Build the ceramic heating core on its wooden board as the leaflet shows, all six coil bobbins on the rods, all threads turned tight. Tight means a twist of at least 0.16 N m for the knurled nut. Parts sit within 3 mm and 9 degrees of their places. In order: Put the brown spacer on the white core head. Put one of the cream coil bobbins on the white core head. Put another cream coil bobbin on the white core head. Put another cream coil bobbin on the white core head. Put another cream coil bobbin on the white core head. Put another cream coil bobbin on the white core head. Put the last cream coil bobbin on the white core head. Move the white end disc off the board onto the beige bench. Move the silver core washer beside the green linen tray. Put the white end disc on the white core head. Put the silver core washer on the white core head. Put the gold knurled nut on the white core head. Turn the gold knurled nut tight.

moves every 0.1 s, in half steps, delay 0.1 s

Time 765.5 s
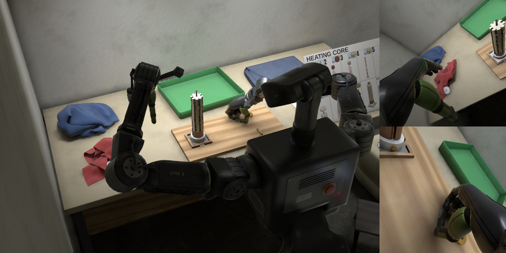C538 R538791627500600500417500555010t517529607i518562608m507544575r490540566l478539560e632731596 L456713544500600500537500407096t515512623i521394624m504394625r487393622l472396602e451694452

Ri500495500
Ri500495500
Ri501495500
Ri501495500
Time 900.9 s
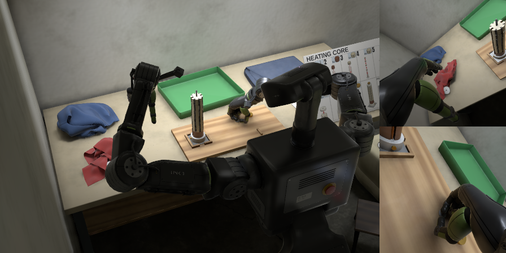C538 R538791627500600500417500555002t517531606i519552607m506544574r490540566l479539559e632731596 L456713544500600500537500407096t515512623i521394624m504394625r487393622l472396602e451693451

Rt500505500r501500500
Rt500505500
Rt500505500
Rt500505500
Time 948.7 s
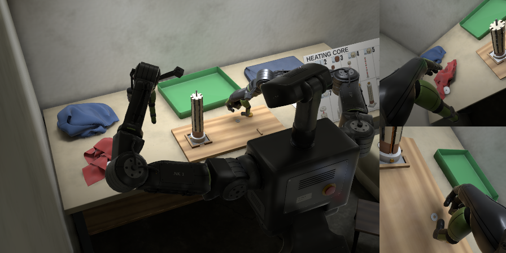C538 R538784627500600500417500555018t517524606i517570607m506543574r491540566l479539560e633727596 L456713543500600500537500407096t515512623i521394624m504394625r487393622l472396602e451694452

R504538498e497512500
R501528498
R502518497
R503506500
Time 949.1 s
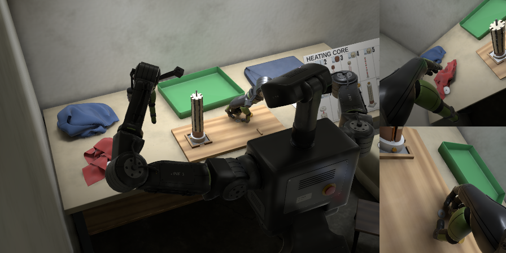C538 R538791626500600500417500555018t517524606i517570607m506543574r491540566l479539560e632730596 L456713544500600500537500407096t515512623i521394624m504394625r487393622l472396602e451694452

R503500500
hold
hold
Rt500505500i500495500
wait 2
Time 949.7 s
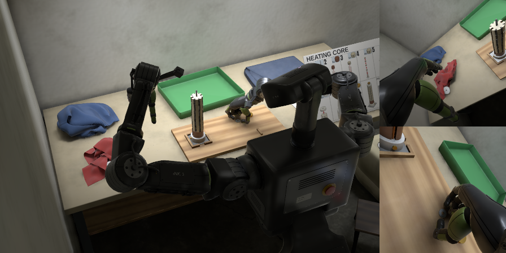C538 R538791626500600500417500555015t517526606i517568607m506543574r491540566l479539560e632730596 L456713544500600500537500407096t515512623i521394624m504394625r487393622l472396602e451694452

Ri501495500
Ri501495500
Rt500497500
Rt500496500i500495500
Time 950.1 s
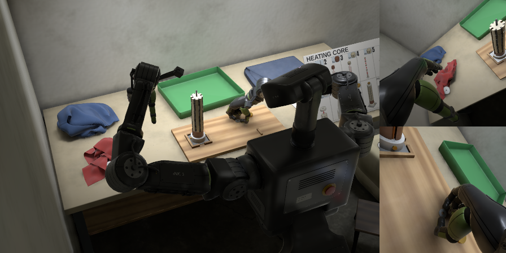C538 R538791626500600500417500555009t517529606i518562608m506543574r491540566l479539560e632730596 L456713544500600500537500407096t515512623i521394624m504394625r487393622l472396602e451694452

Ri500495500
Ri500495500
Ri500495500
Ri501495500
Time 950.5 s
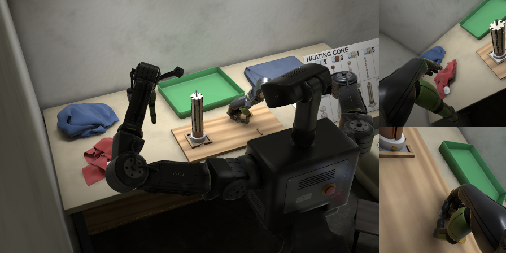C538 R538791626500600500417500555010t517526606i518557608m506543574r491540566l479539560e632730596 L456713544500600500537500407096t515512623i521394624m504394625r487393622l472396602e451694452

Ri501495500
Rt500501500i500499499
Rt500505499i500498498m500500498r500501498l500500498
Rt501505500i500498500m500501500r499500500l500501500
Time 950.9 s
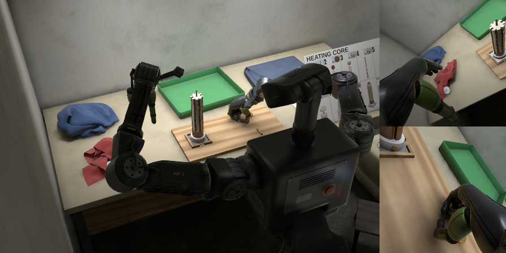C538 R538791626500600500417500555006t517527606i519553607m506543574r491540566l479539559e632730596 L456713544500600500537500407096t515512623i521394624m504394625r487393622l472396602e451694452

Rt500505500l500500501
Rt500504501m500500501r500500501l500500501
Rt500505500
Rt500505500
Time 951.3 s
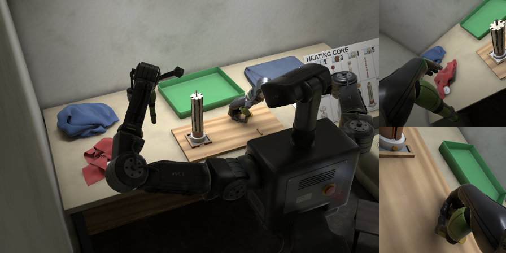C538 R538791626500600500417500555000t517532607i519551608m506544574r490540566l478539560e632730596 L456713544500600500537500407096t515512623i521394624m504394625r487393622l472396602e451694452

Rt500505500
Rt500505500
Rt500505500
Rt500505500
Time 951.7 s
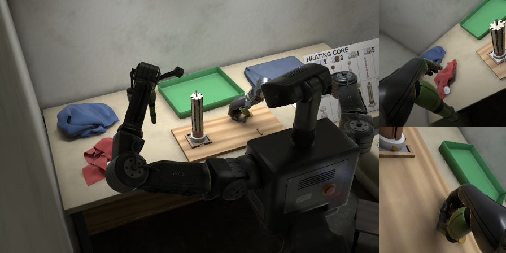C538 R538791626500600500417500555000t517538607i519551608m506543574r490540566l478539560e632730596 L456713544500600500537500407096t515512623i521394624m504394625r487393622l472396602e451694452

Rt500501499i500499499
Rt501502498i501497498m500500499r500500499l500500499
R503492500t500500498i500499498
R503480500t500495501i499507500
R503468500t500488501i498516500m500500501r500500501l501500500
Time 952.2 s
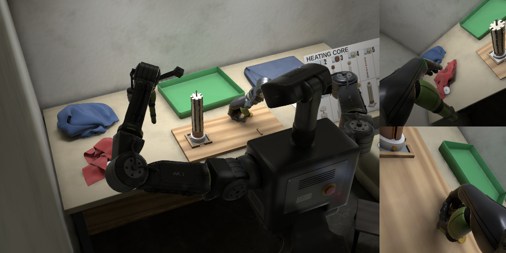C538 R538790627500600500417500555000t517539606i519551607m506543573r490540565l478539559e632729596 L456713544500600500537500407096t515512623i521394624m504394625r487393622l472396602e451694452

R502462497t500487501i498517501l501500501
R502462497t500490500
R503464500t500493501i499506500
R503474500t500497499
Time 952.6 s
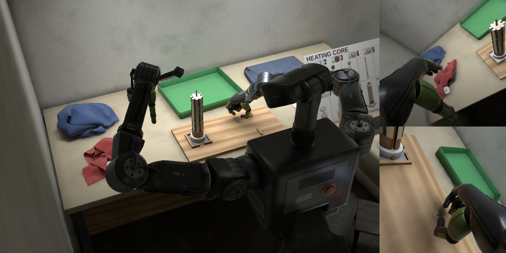C538 R538783626500600500417500555015t517526607i517569608m506543574r490540566l479539560e633726596 L456713543500600500537500407096t515512623i521394624m504394625r487393622l472396602e451694452

R503488500
hold
hold
hold
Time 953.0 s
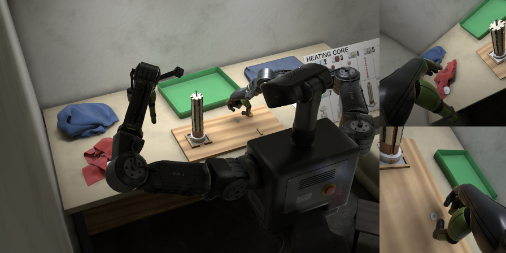C538 R538780626500600500417500555018t517524606i517570608m506543574r490540566l479539560e633725596 L456713544500600500537500407096t515512623i521394624m504394625r487393622l472396602e451694452

R501514498
R501530498
R503540500
R503538500e496510502
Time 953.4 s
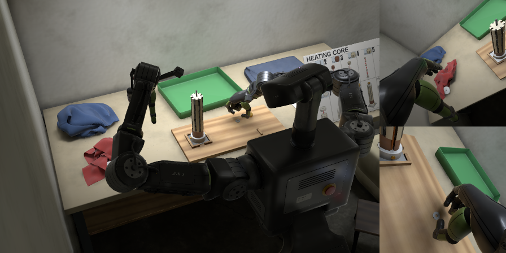C538 R538786627500600500417500555018t517524606i517570608m506543574r490540566l479539560e633728596 L456713544500600500537500407096t515512623i521394624m504394625r487393622l472396602e451694452

R501528498e494508501
R501518498
hold
R503502500
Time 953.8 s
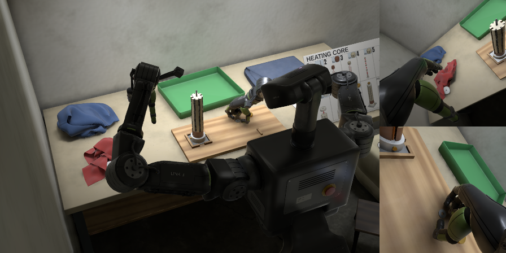C538 R538791626500600500417500555018t517524606i517570608m506543574r490540566l479539560e632730596 L456713543500600500537500407096t515512623i521394624m504394625r487393622l472396602e451694452

hold
hold
Rt500505500i501495500
hold
Ri500495500
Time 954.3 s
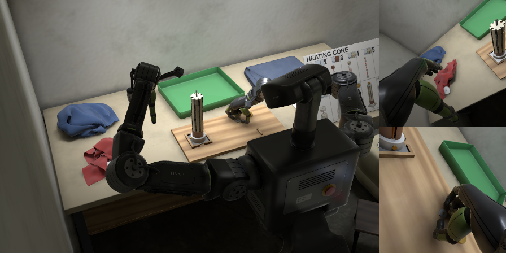C538 R538791626500600500417500555015t517526606i517568608m506543574r490540566l479539560e632730596 L456713544500600500537500407096t515512623i521394624m504394625r487393622l472396602e451694452

Ri500495500
Ri500495500
Rt500501500i501495500
Rt500503500i501495500
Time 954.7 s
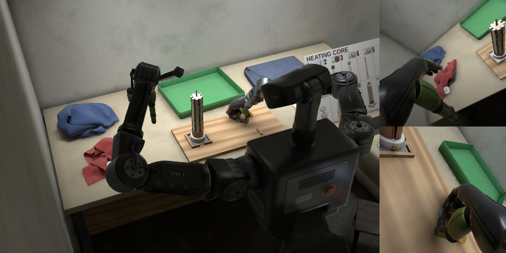C538 R538791626500600500417500555009t517529606i518562608m506543574r490540566l479539560e632730596 L456713544500600500537500407096t515512623i521394624m504394625r487393622l472396602e451694452

Rt500504500i500495500
Rt500504500i500495500
Rt500503500i500495500
Rt500503500i501495499
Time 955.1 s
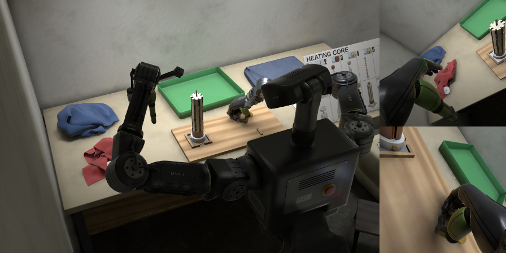C538 R538791626500600500417500555002t517533606i518557608m506543574r490540566l479539560e632730596 L456713544500600500537500407096t515512623i521394624m504394625r487393622l472396602e451694452

Rt500503500i501495499
Rt500503500
Rt500501499i500498499r500500499l500500499
Rt500503500i500499500r499500500l499500500
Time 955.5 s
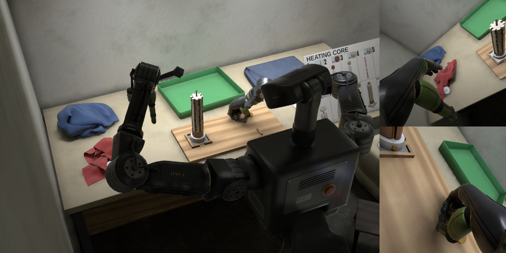C538 R538791626500600500417500555000t517537606i519552607m506543574r490540566l479539560e632730596 L456713544500600500537500407096t515512623i521394624m504394625r487393622l472396602e451694452

Rt500504500l499500500
Rl500500501
Rt500505500l501500500
Rt500501499i500498499
R503494500t500501499m500500499r500500499l501500499
R503484500t501497500i500502499l500500499
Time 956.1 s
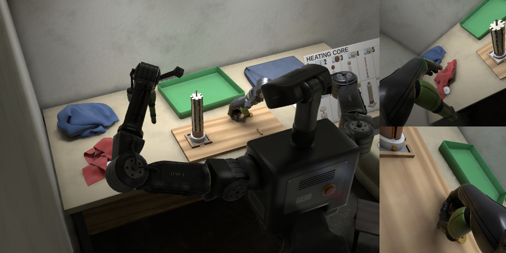C538 R538791626500600500417500555000t517540607i519552608m506543574r490540566l479539560e632730596 L456713544500600500537500407096t515512623i521394624m504394625r487393622l472396602e451694452

R501472498t500490500i498512500m500501500
R502464497t500487500i498517500m500500501r500500501l500500501
R502462497t500488500i498516500
R503464500t500491501i499509500
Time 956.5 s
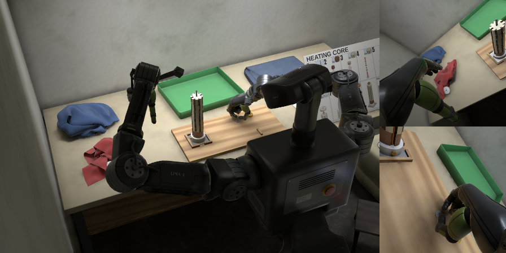C538 R538785626500600500417500555010t517530606i518564608m506544574r490540566l478539559e633727596 L456713544500600500537500407096t515512623i521394624m504394625r487393622l472396602e451694452

R503470500t500496500
R503480500
hold
hold
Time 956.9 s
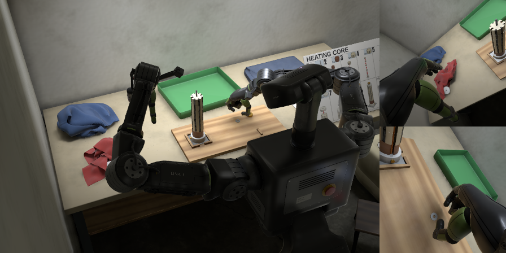C538 R538780626500600500417500555018t517524607i517570608m506543574r490540566l478539560e633725596 L456713544500600500537500407096t515512623i521394624m504394625r487393622l472396602e451694452

hold
R501514498
R501532498
R503540500
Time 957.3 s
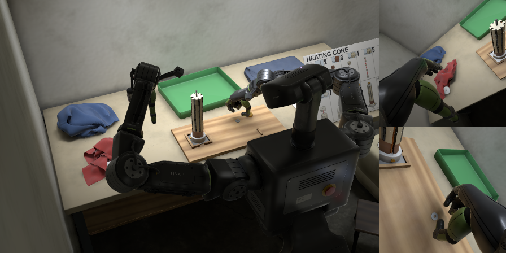C538 R538784626500600500417500555018t517524606i517570608m506543574r490540566l478539560e633727596 L456713543500600500537500407096t515512623i521394624m504394625r487393622l472396602e451694452

R503538500e497512500
R501528498
R501518498
R503510500
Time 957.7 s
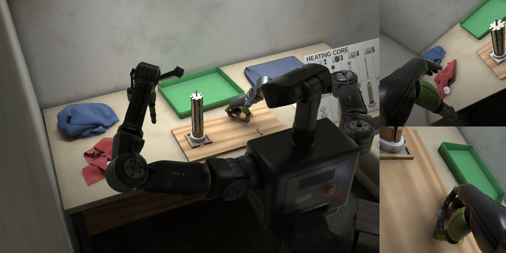C538 R538791626500600500417500555018t517524606i517570608m506543574r490540566l478539560e632730596 L456713544500600500537500407096t515512623i521394624m504394625r487393622l472396602e451694452

hold
hold
hold
Rt500505500i500495500
hold
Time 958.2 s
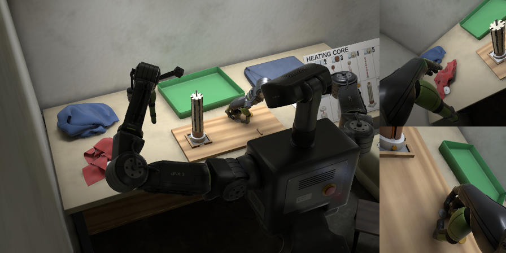C538 R538791627500600500417500555017t517525607i517570608m506543574r490540566l478539560e632730596 L456713544500600500537500407096t515512623i521394624m504394625r487393622l472396602e451694452

hold
Ri500495500
Rt500501500i500495500
Rt500501500i500495500
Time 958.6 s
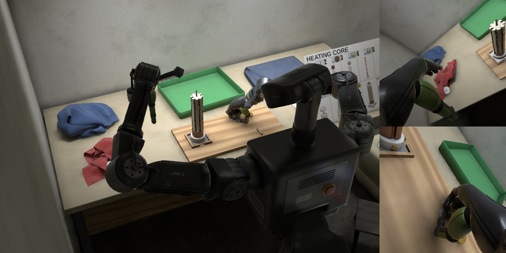C538 R538791627500600500417500555009t517529607i518563608m506543574r490540566l478539560e632730596 L456713544500600500537500407096t515512623i521394624m504394625r487393622l472396602e451694452

Rt500503500i500495500
Rt500504500i500495500
Rt500504500i500495500
Rt500503500i501495500
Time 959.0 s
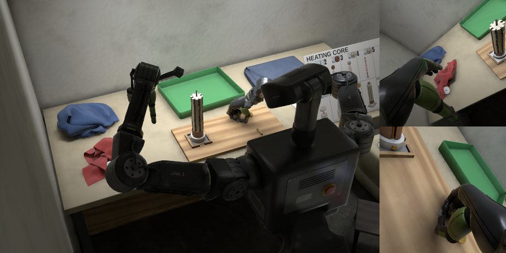C538 R538791627500600500417500555003t517533607i518558608m506543574r490540566l478539560e632730596 L456713544500600500537500407096t515512623i521394624m504394625r487393622l472396602e451694452

Rt500503500i501495500
Rt500503500i501495500
Rt500503500
Rt500503500
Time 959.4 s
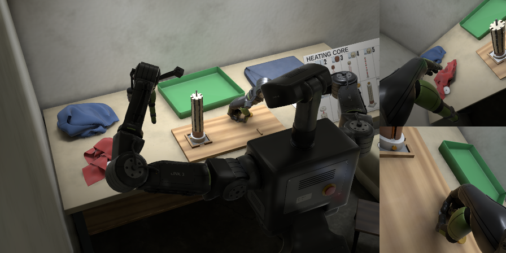C538 R538791627500600500417500555000t517537607i519552608m506543574r490540566l478539560e632730596 L456713544500600500537500407096t515512623i521394624m504394625r487393622l472396602e451694452

Rt500504499
Rt500505499
hold
Rt500500499i500499499
Rt500501499i500497498m500500498r500500498l501500498
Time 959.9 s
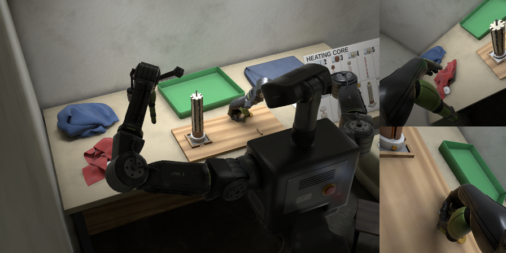C538 R538791627500600500417500555000t517539606i519552608m506543574r490540566l479539560e632730596 L456713544500600500537500407096t515512623i521394624m504394625r487393622l472396602e451694452

R501496498
R501484498t501498500i500502499
R501472498t500491500i498512500m500500501r501500500l500500501
R504464498t500486501i498516500r500500501
R504462498t500489500i498516501
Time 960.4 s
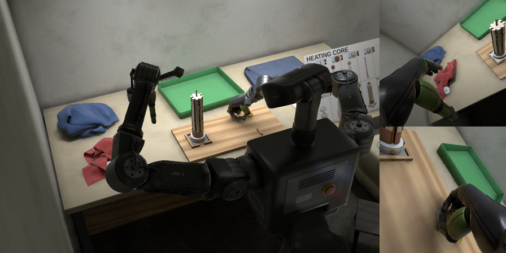C538 R538786627500600500417500555005t517532606i518561608m507543573r490540565l479539559e632728596 L456713544500600500537500407096t515512623i521394624m504394625r487393622l472396602e451694452

R503464500t500492501i499509500r500500501
R501468498t500496500
R501480498
hold
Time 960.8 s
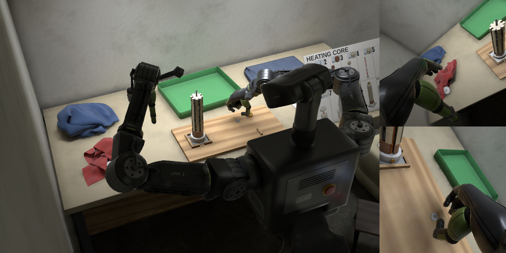C538 R538780626500600500417500555018t517524607i517570608m507543574r490540566l479539560e633725596 L456713544500600500537500407096t515512623i521394624m504394625r487393622l472396602e451694452

hold
R503514500
R503532500
R503542500
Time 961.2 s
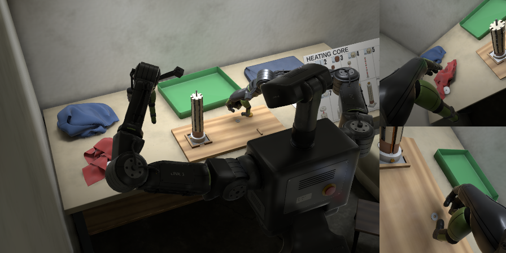C538 R538783627500600500417500555018t517524607i517570608m507543574r490540566l479539560e633726596 L456713543500600500537500407096t515512623i521394624m504394625r487393622l472396602e451694452

R501538498
R501528498e497508500
R503520500
hold
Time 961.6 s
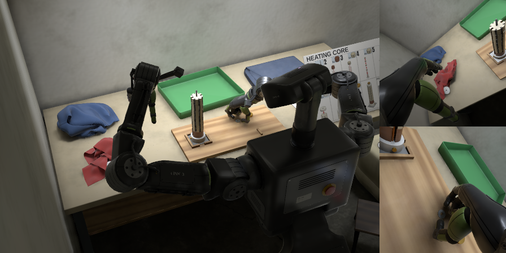C538 R538791627500600500417500555018t517524607i517570608m507543574r490540566l479539560e632730596 L456713544500600500537500407096t515512623i521394624m504394625r487393622l472396602e451694452

hold
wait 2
Rt500505500i500495500
hold
hold
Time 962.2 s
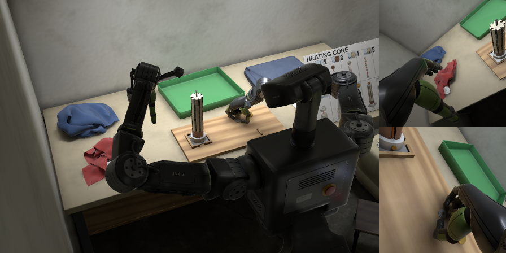C538 R538791627500600500417500555013t517527607i517566608m507543574r490540566l479539560e632730596 L456713544500600500537500407096t515512623i521394624m504394625r487393622l472396602e451694452

Ri500495500
Rt500502500i500495500
hold
Rt500503500i500495500
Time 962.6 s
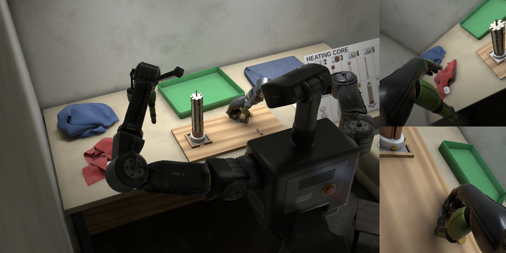C538 R538791627500600500417500555008t517530607i518561608m507543574r490540566l479539560e632730596 L456713544500600500537500407096t515512623i521394624m504394625r487393622l472396602e451694452

Rt500503500i500495500
Rt500503500i500495500
Rt500503500i500495500
Rt500504500i501495500
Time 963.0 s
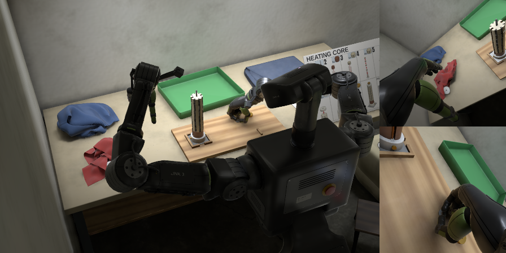C538 R538791627500600500417500555001t517533607i519556608m507543574r490540566l479539560e632730596 L456713544500600500537500407096t515512623i521394624m504394625r487393622l472396602e451694452

Ri500495500
Rt500503499i500497499
Rt500503499
Rt500503500
Rt500504500i500499500
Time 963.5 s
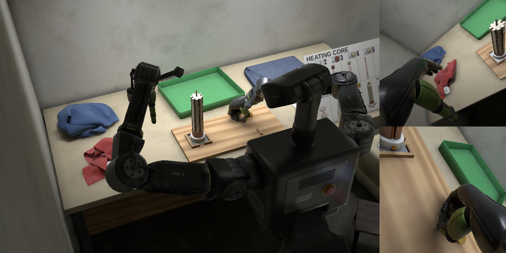C538 R538791627500600500417500555000t517538606i519552608m507543574r490540566l479539560e632730596 L456713544500600500537500407096t515512623i521394624m504394625r487393622l472396602e451694452

Rt500504500
Rt500500499
Rt501502498i501497498m500500499r500500499l500500499
R501496498m500500498r500500498l500500498
R501486498t500498500i500502499m500500499
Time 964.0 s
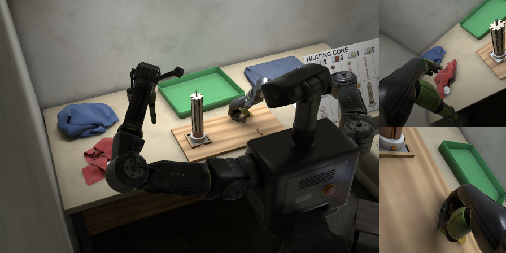C538 R538791627500600500417500555000t518539606i520551607m507543573r490540565l478539559e632730596 L456713544500600500537500407096t515512623i521394624m504394625r487393622l472396602e451694452

R503472500t499491501i498512500m500500501r500501500l501500500
R504464498t499488499i498517500r500500502l500500501
R502462497t500488501i498516501
R501464498t500491502i499509500l500500501
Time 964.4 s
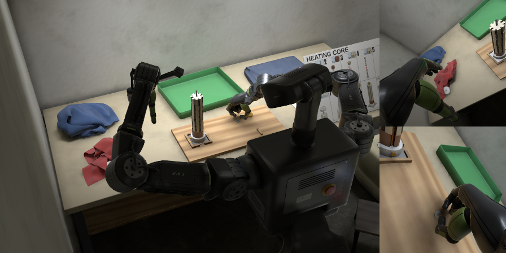C538 R538785627500600500417500555011t517529606i518566608m507543574r490540566l478539559e633727596 L456713543500600500537500407096t515512623i521394624m504394625r487393622l472396602e451694452

R503468500t500495501
R503480500
hold
hold
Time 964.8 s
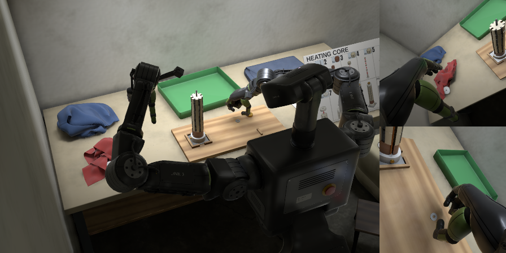C538 R538780627500600500417500555018t517524607i517570607m507543574r490540566l479539560e633725596 L456713543500600500537500407096t515512623i521394624m504394625r487393622l472396602e451694452

hold
R502516497
R502532497
R501540498
R501538498e493510502
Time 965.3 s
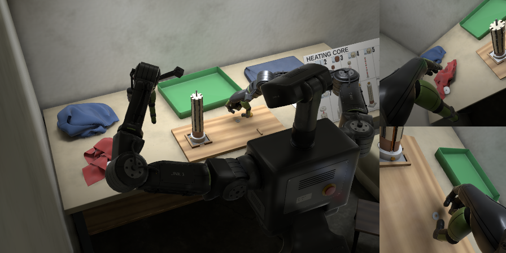C538 R538784626500600500417500555018t517524607i517570607m507543574r490540566l479539560e633727596 L456713543500600500537500407096t515512623i521394624m504394625r487393622l472396602e451694452

R503528500e494508501
R503516500
R504508498
hold
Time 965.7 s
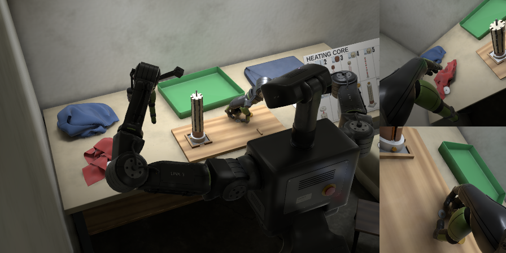C538 R538791626500600500417500555018t517524607i517570607m507543574r490540566l479539560e632730596 L456713543500600500537500407096t515512623i521394624m504394625r487393622l472396602e451694452

hold
hold
Rt500505500i500495501
hold
Rt501505500
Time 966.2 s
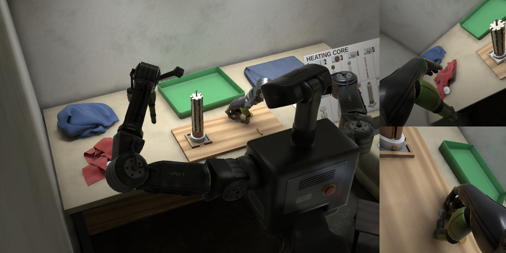C538 R538791626500600500417500555013t517527607i517566608m507543574r490540566l479539560e632730596 L456713544500600500537500407096t515512623i521394624m504394625r487393622l472396602e451694452

Ri501494500
R501498498i501494500
Rt500497500i501494500
Rt499496500i500494500
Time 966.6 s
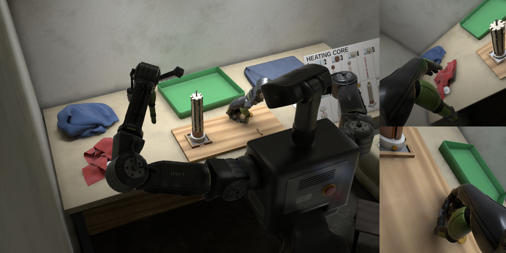C538 R538791626500600500417500555008t518529607i518560608m507543574r490540566l479539560e632730596 L456713544500600500537500407096t515512623i521394624m504394625r487393622l472396602e451694452

R503498500i500494500
Ri501494500
Ri501494499
Rt500503499i500498498r500500499
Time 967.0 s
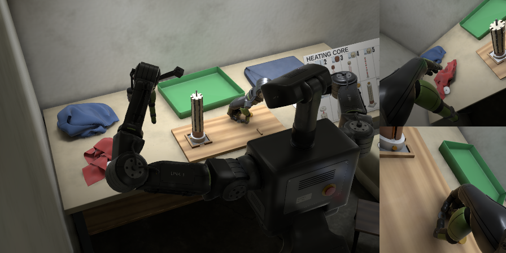C538 R538791626500600500417500555008t517526607i519554609m507543574r490540566l479539560e632730596 L456713544500600500537500407096t515512623i521394624m504394625r487393622l472396602e451694452

Rt501506498i501497497m500500497r500500497l500500497
Rt501506498l501500497
Rt500504500i500499501m500500501r500500501l500500501
Rt500504501
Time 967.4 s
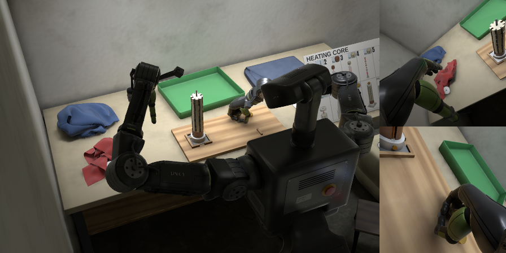C538 R538791626500600500417500555000t518532605i520551606m507543571r490540564l479539557e632730596 L456713544500600500537500407096t515512623i521394624m504394625r487393622l472396602e451694452

Rt500504502
Rt500504500
Rt500505500
Rt500505500
